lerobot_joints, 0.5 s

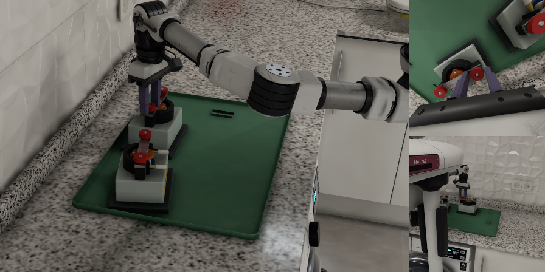R joints -43 98 84 72 84 98 161, 850 75 1029, 0 0 -100, 17 98 0, 37. Torso joints 663. Base. Camera 255 1425 1762, 28 -83 -48, -94 -34 5
{"j1.pos": -43.3, "j2.pos": 98.2, "j3.pos": 84.2, "j4.pos": 71.6, "j5.pos": 83.8, "j6.pos": 98.2, "j7.pos": 160.9, "grip.pos": 34, "t1.pos": 662.5, "forward.pos": 0.0, "left.pos": 0.0, "turn_left.pos": 0.0}

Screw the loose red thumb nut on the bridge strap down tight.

{"j1.pos": -43.6, "j2.pos": 99.6, "j3.pos": 86.0, "j4.pos": 71.8, "j5.pos": 81.9, "j6.pos": 96.6, "j7.pos": 103.9, "grip.pos": 34, "t1.pos": 662.5, "forward.pos": -0.1, "left.pos": 0.0, "turn_left.pos": 0.0}
